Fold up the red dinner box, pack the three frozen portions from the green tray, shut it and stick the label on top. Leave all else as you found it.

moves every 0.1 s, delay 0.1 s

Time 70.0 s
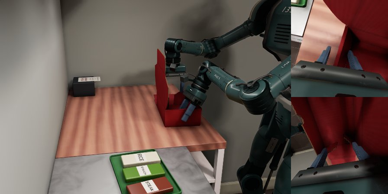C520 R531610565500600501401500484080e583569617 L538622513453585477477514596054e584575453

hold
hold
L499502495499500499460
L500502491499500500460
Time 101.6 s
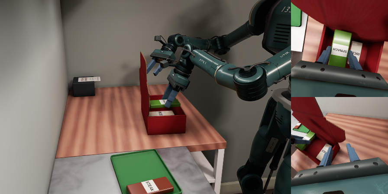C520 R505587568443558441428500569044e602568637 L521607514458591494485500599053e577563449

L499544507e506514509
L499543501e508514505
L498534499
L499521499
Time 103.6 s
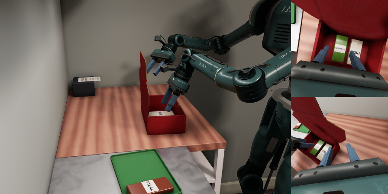C520 R505587568443558441428500569044e602568637 L522610515458591495486500599066e577564450

L510498445500498500500
L510500444500498500500
L509501444500498500500
L507501444500498500500e527491457
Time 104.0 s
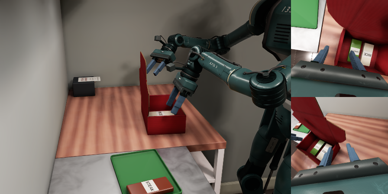C520 R505587568443558441428500569044e602568637 L526605493458591494484499599066e585562431

L504503444499498500500e527488461
L500505444499498500500
L494507445500498500500
L489509446500498500500
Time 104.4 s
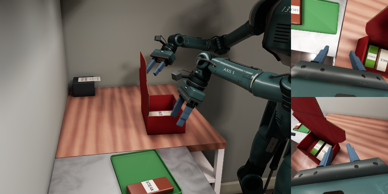C520 R505587568443558441428500569044e602568637 L528606469458590492481500598066e597558414

L484510448500498500500
L481511449500498500500
L480511449500498500500
L480512449
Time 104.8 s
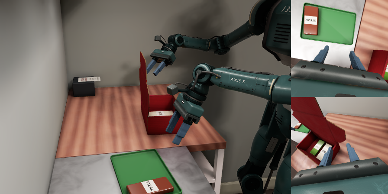C520 R505587568443558441428500569044e602568637 L522610447459591491478499598066e605555407

L480512450499498500500e501495497
L480511450
L480511449500498500500
L481511453500498500500
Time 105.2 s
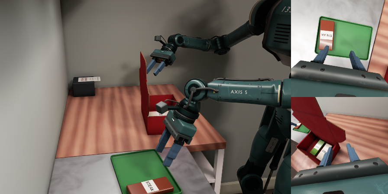C520 R505587568443558441428500569044e602568637 L514615426459591490476500597066e606553405

L488507471
L495502490
hold
L500499500
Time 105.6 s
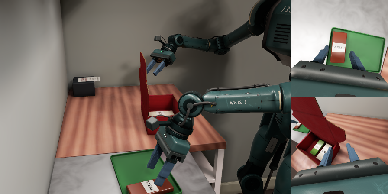C520 R505587568443558441428500569044e602568637 L509618413460591490474500597066e604554407

L500502500500499501500
L498511501500494500500
L495520502500489500500
L495524502500491500500
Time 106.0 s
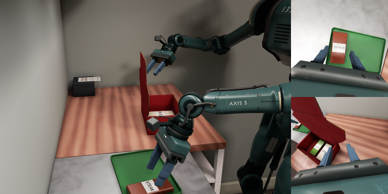C520 R505587568443558441428500569044e602568637 L508620412460591488471500596066e603555407

L497522500500495500500
L499513499
hold
L500506500
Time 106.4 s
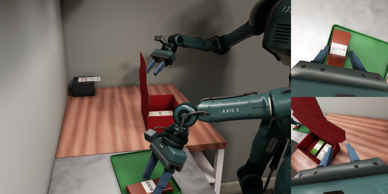C520 R506587568443557441428500569044e602568637 L507627413460590484462500593066e600558411

hold
L500505500501501500497
hold
L500505501502501500497
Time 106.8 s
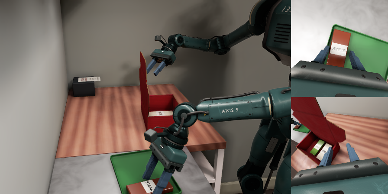C520 R506587568443557441428500569044e602568637 L507627413461590483462501593063e600558411

hold
L500505502501500500497
hold
L500505502502501499497
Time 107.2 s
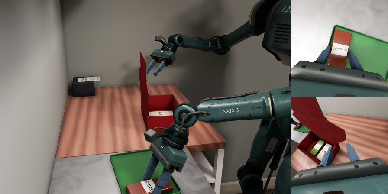C520 R506587568443558441428500569044e602568637 L507627412460590483462501593057e600558411

hold
L500505502502501500497
hold
L500505502501500500497
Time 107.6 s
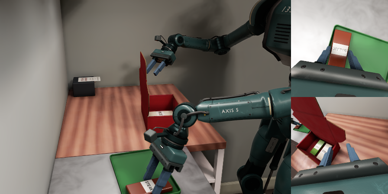C520 R506587568443558441428500569044e602568637 L507627412461590483463501593054e600558411

hold
L500506502502500500497
hold
L500505502501501500497
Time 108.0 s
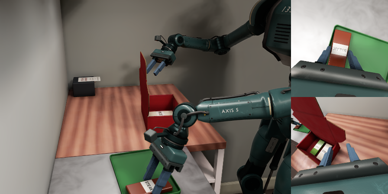C520 R506587568443558441428500569044e602568637 L507627412461590483462501593054e600558411

hold
L500503503502501500497
L503490506
L507475513
L512469526501502501497e509487487
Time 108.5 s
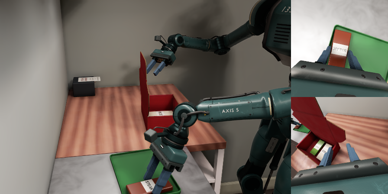C520 R505587568443558441428500569044e602568637 L507626413461591484463501593053e601558411

L518475541500503500500e508490490
L522483549500503500500e505496495
L521485550500503500497e503500498
L522486551500504500500e499501501
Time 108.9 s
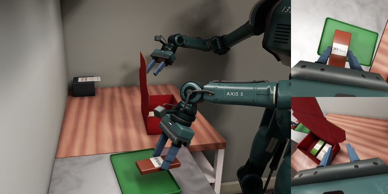C520 R505587568443558441428500569044e602568637 L513616426461591485465500594053e604554407

L522486552500504500500
L521486551500503500500
L521487552501503500500
L518488552501503500500
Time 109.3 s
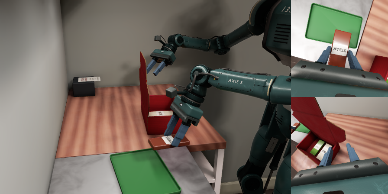C520 R505587568443558441428500569044e602568637 L523610450460591487470500596053e602556408

L513490553500504500500
L507492555500504500500e474507527
L501494556500504500500e471506533
L496496556500503500500e471506538
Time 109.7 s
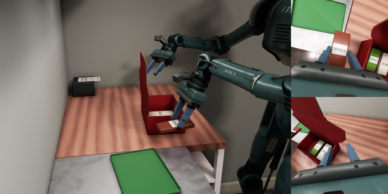C520 R505587568443558441428500569044e602569637 L529606472459591490475500597053e595559416

L492498555500503500500e472506542
L489499555500504500500e474504544
L488499556501504500500
L489499556501503500500
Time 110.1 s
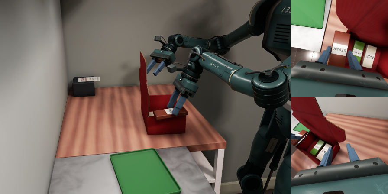C520 R505587568443558441428500569044e602569637 L525605496459591491480500598053e583561434

L489500554500503500500
L490504552500503501500
L492512547500503501500
L496528529e500506527
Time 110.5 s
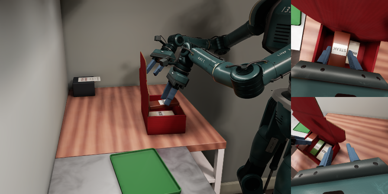C520 R505587568443558441428500569044e602568637 L521605519459591493484500599053e575562455

L500541511e506513512
L500541500e508514503
L499530499
L498515499
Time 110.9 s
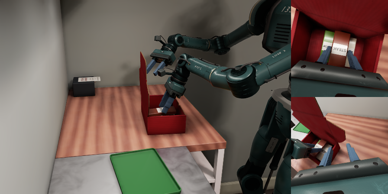C520 R505587568443558441428500569044e602568637 L520620527458591494486500599053e577566463

hold
hold
hold
L499500500500500500500
hold
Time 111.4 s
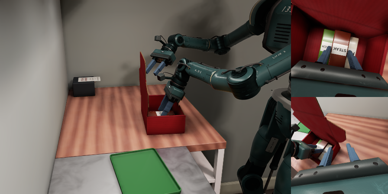C520 R506587568443558441428500569044e602568637 L519622527457590494486500599053e577567463

hold
hold
hold
L501501499500500500510
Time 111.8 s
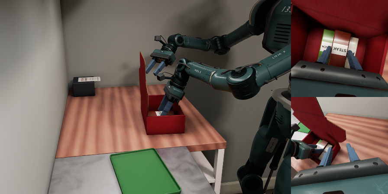C520 R505587568443558441428500569044e602568637 L519622527457590494486500599053e577567464

hold
L500500500
hold
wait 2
R498499500501495500500 L504479498501500499500
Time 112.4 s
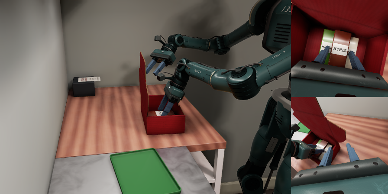C520 R505587568443558441428500569044e602568637 L519622527457590494486500599063e577567463

R495497501501491499500 L507459495501502498500
R494496501501490499500 L507451485500509499500
R494497501501490499500 L506456474499517499500
R494497501501489499500 L505462462500524500500e503480446
